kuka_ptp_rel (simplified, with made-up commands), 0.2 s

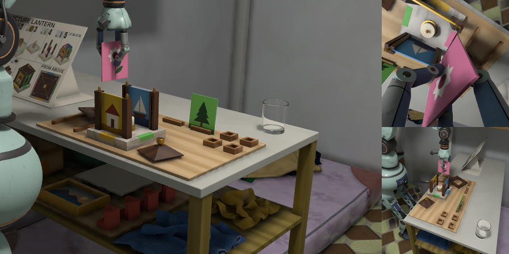R joints -10 13 112 -2 47 -76, 418 70 998, 1 0 -100, 5 100 0, 0, tips 0 -9 145, 5 3 145, -5 3 145. Torso joints 274. Base. Camera -636 -1018 1298, 76 58 -30, 62 -78 4

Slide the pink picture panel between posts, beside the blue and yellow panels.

PTP_REL {A1 0.02, A2 -0.15, A3 1.17, A4 -0.14, A5 -0.73, A6 -0.70}
GRIP(41.8)
